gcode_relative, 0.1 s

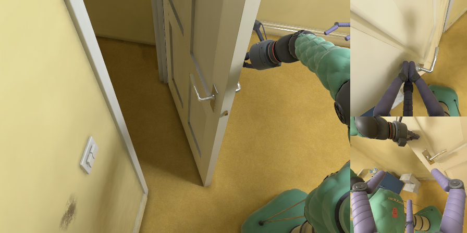R 484 -158 1205, 9 98 -19, 98 -12 -15, 102. L 616 149 1187, 59 36 -72, 43 -90 -11, 2. Camera 167 647 2089, 39 -23 -89, -54 -84 -2

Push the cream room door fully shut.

T1 G91 G1 X0.4 Y0.6 Z-0.1
T2 G91 G1 X5.7 Y17.2 Z-0.2 A0.5 B-0.7 C0.7 S0.0
